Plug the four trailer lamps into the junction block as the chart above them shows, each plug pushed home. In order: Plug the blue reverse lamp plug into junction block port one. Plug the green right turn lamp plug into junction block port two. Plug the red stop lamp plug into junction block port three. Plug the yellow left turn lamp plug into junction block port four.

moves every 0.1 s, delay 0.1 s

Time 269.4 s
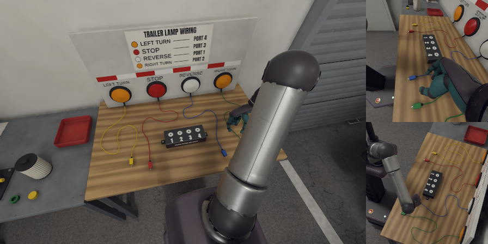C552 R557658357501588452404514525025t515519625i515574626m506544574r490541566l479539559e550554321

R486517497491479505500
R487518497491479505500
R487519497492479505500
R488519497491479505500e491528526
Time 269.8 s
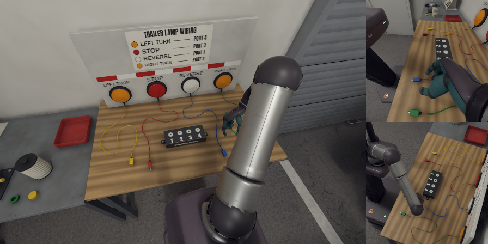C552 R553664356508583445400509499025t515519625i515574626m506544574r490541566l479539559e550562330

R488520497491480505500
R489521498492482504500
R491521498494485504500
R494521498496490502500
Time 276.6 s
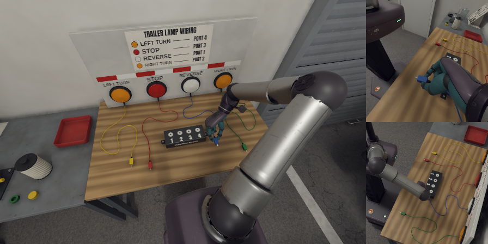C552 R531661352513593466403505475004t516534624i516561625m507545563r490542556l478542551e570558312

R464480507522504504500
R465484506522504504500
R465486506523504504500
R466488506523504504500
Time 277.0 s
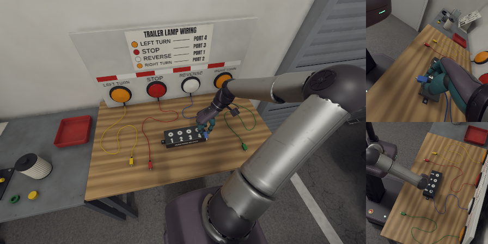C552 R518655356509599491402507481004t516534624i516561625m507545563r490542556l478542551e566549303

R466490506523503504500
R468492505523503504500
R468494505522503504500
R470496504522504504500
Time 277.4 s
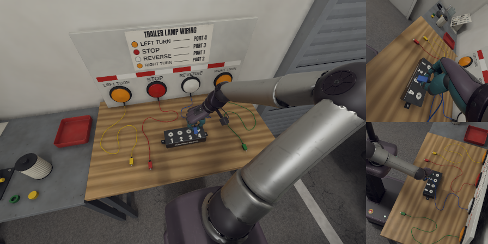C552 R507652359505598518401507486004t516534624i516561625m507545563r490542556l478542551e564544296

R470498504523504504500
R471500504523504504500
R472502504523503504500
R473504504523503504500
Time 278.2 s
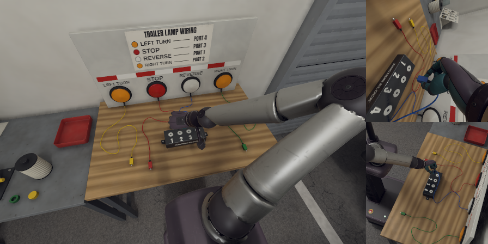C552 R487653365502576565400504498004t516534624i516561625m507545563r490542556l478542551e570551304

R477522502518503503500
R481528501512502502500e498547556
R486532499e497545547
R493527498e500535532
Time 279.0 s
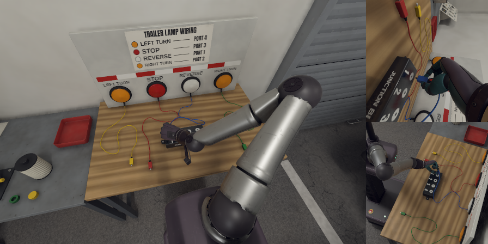C552 R479667366502561579400500502004t516534624i516561625m507545563r490542556l478542551e570572326

hold
R501500499
R500501499499500501500
R500503500498500501500
R500505500
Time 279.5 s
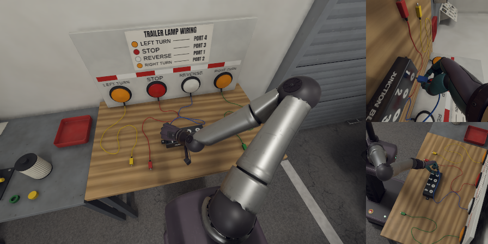C552 R479667366501562578400500502004t516534624i516561625m507545563r490542556l478542551e570573326

R500505500
R500505499
R500505499
R500504499
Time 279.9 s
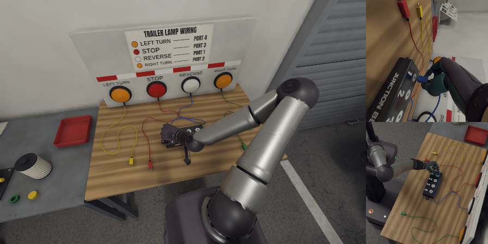C552 R478669366501563578400500502004t516534624i516561625m507545563r490542556l478542551e571574328

R500504499
R500504499
R501505499
R501505499
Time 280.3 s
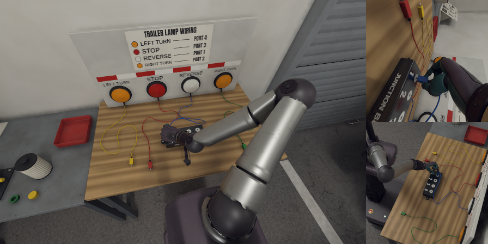C552 R478671366501563578400499502004t514534624i516561625m507545563r490542556l478542551e570576329

R500499499
hold
hold
hold
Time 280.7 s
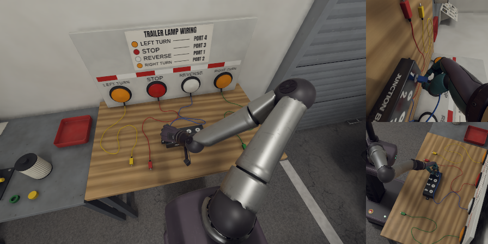C552 R478671366501563578400500502004t515534624i516561625m507545563r490542556l478542551e570575328

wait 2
R501499499t504530486i506468484r500501500
R502500499500500502500t505534483i507465481
R502502499500500504500t505536483i507464480
R502503499500500505500t505536482
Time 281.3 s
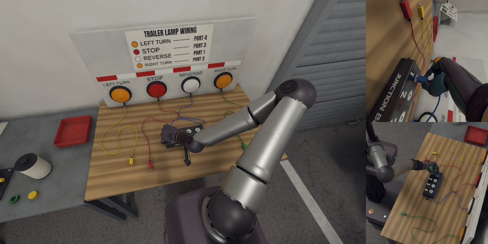C552 R479671366500563578400498502003t515534624i516560625m507545563r490543556l478542551e572577328

R502505499500500504500
R502506500500500504500
R503507500500500503500
R503507500500500503500
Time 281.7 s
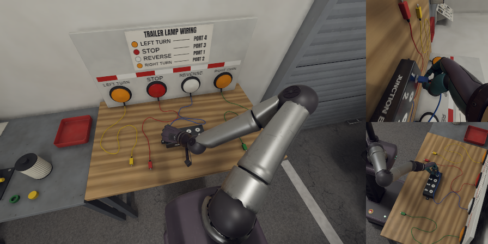C552 R479671366497562578400492502003t513535623i516561625m507545563r490543556l478542551e576582328

R503508500499500502500
R502508501499500502500t509535483
R502508501
R502508501500501501500
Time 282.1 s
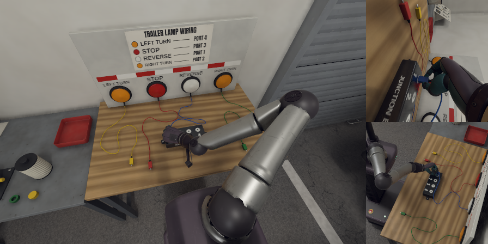C552 R479673366495562578401490501003t513535623i516561625m507545563r490543556l478542551e579586328

R502509501
R501500501500500500500t507535482
R501499501
hold
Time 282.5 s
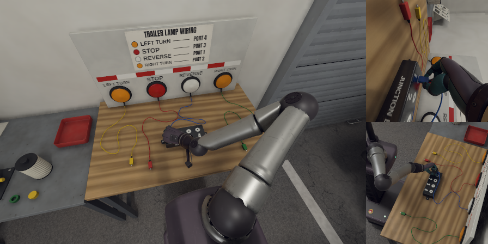C552 R479672366494562578401489501003t513535623i516561625m507545563r490543556l478542551e579586328

hold
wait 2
R501500501499501498500
R501499501499501497500
R500498501
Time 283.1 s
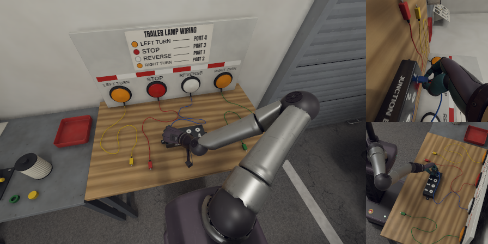C552 R479672366495563578401490502003t513535623i516561625m507545563r490543556l478542551e578584328

hold
hold
hold
Rt502519493i503480493
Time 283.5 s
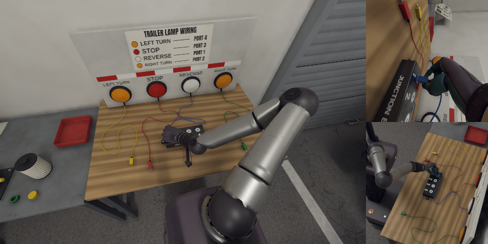C552 R479672366496563577400492502003t514535624i516561625m507545563r490543556l478542551e577583328

Rt499500500i500499500
Rt500498500i500502500
Rt500496500i500504500
R501500500t501491500i500507500m500500502r500499502l500499501
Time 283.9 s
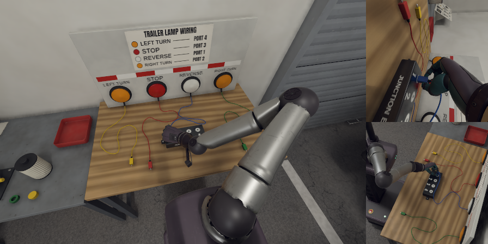C552 R479672366496563578400492502007t514532624i516564626m507545563r490543556l478542551e577583328

Rt501491500i499508499m500500504r500500504l500500503
Rt501494500i499504499m500500506r500499504l500499504
Ri499500500m500500506r500499503l501497504
Rm500500506r500497504l501498505
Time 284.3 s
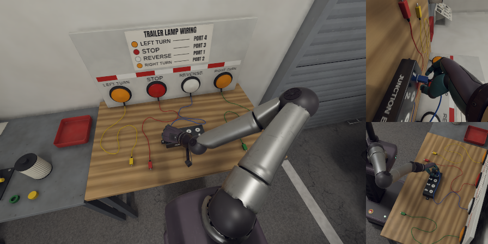C552 R479672366496563578400492502018t515524624i515570625m507545569r490542560l478540555e577583328

Rm500500502r500498504
Rt500501501m500500502r500499504
Rm500500502l500500502
Rr500500502
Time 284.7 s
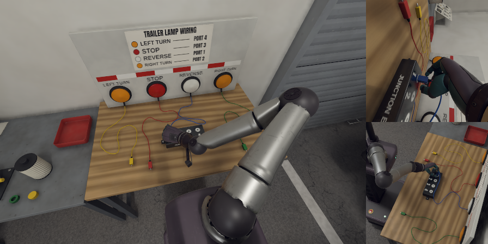C552 R479672366496563578400492502017t515525625i515569626m507544573r490540565l479539559e577583328

hold
R501497497m499499501
R502493492
R508487485
R517480477
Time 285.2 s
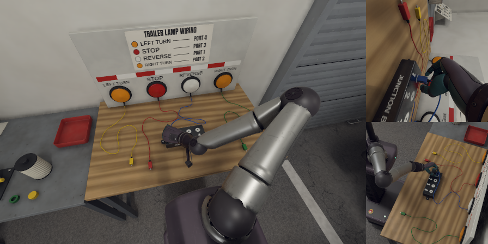C552 R480670364496563578400492502016t515525625i515569626m506543574r490540566l478539560e577580326

R529475475497499499500t500494500i500506500e525467451
R542472475490498498500e531456424
R551473479484498498500
R557477483479497497500
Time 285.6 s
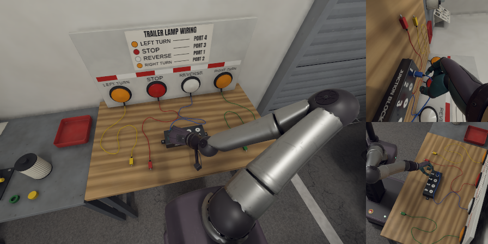C552 R492662355496570572400493501024t515520625i515574626m506543574r490540566l478539560e586567304

R559482489477497497500
R559485494476497497500
R558487497476497497500
R556489500476497497500
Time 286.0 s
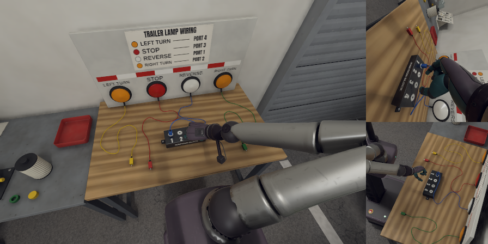C552 R511657352496586551400496499025t515519625i515575626m506543574r490540566l478539560e591560278

R555492502476497497500e493489487
R553494504476497497500e492491501
R552496505476497497500
R550497507477497496500
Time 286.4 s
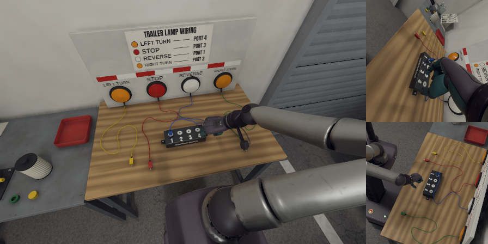C552 R530655351498597525400499496025t515519625i515575626m506543574r490540566l478539560e589558275

R549500508477497496500
R548502510476497496500
R546505511476497497500
R544506512476497497500
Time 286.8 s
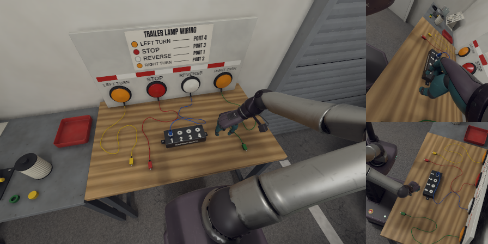C552 R546655353500600498400500492025t515519625i515575626m506543574r490540566l478539560e589560285

R542509512476497496500
R541511512476497496500
R539514513477497496500
R536516514477497496500
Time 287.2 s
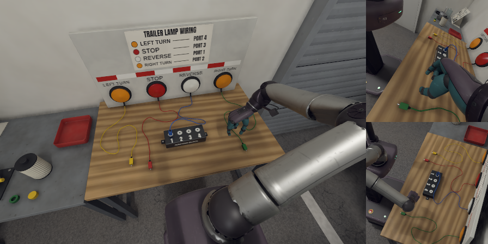C552 R561659355504596471401501489025t515519625i515575626m506543574r490540566l478539560e590569300

R533520514477497496500
R530524514477496496500
R527528513478497496500
R521531512481497497500
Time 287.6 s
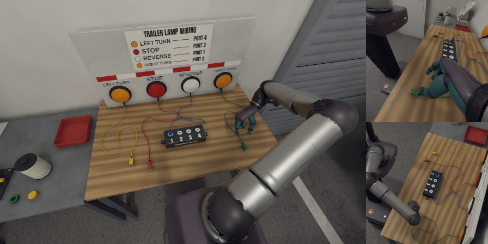C552 R572666359508584447401500485025t515519625i515575626m506543574r490540566l478539560e588584316

R515530509486498498500
R508527506
R503519503
hold
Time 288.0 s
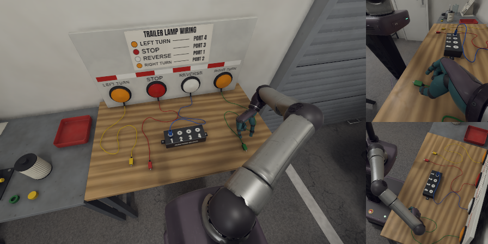C552 R576675361510577437401500484025t515519625i515575626m506543574r490540566l478539560e586596325

R500504500
hold
hold
R499499499
hold
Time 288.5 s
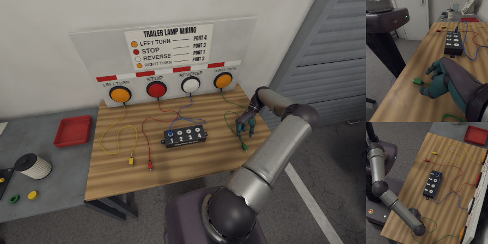C552 R576676362511577437401500483025t515519625i515575626m506543574r490540566l478539560e586597325

R499499498
R499502492
R499505486
R499512481500500499500
R499517481t501505500i500495500
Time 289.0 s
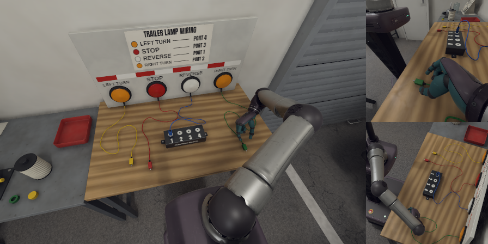C552 R576678358511577437401500483025t515519625i515575626m506543574r490540566l478539560e587596323

R499521486t501510499i500493499r500500499l501500499
R499520491t501505500i500495500r499500500e506512498
R499516496t501510498i501492498m500500499r500500499
R499510498t500498500i499500500m500500501r500500501
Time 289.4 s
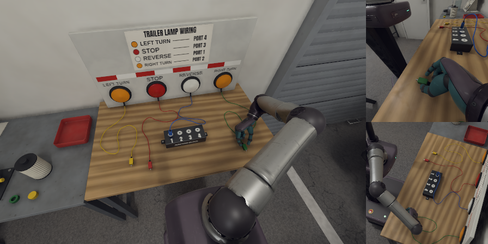C552 R576685355511576437401501483014t516527624i516568625m506543574r490540566l479539559e589599322

R500505499i499501500m500500501
Rt499495501i499503501l500500501
hold
Rt500505500i500496500
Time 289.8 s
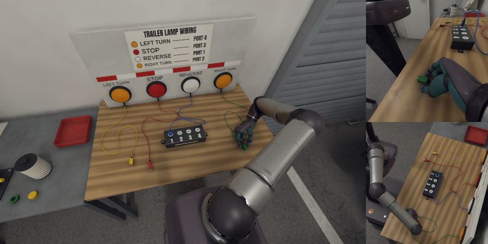C552 R576686355511577437401501483017t515524625i515570625m506543574r490540567l479539560e589600322

Rt500506500i500495500
Rt500506500i500495500
Rt500505500i500495500
Rt500504500i500495500
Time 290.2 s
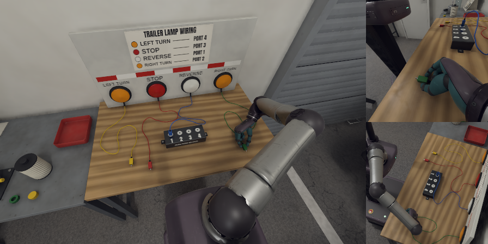C552 R576686355511577437401501483008t515531625i515564626m506543574r490540567l479539560e589600322

Rt499505500i500495500
Rt500501500i500498500
Rt501510497i502490497m500500498r500500498l500500499
R499500499t502519493i503481493m500500497r500500497l500500497
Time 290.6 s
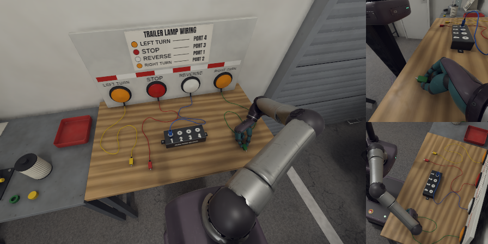C552 R576686355511577437401501483005t515533625i515562626m506543574r490540566l479539560e589600322

Rt503526489i505475489l501500497
Rm500500497r500500497
Rt503525490i505475489m500500497r500500497l501501497
Rm500500497
Rm500500497r500500497
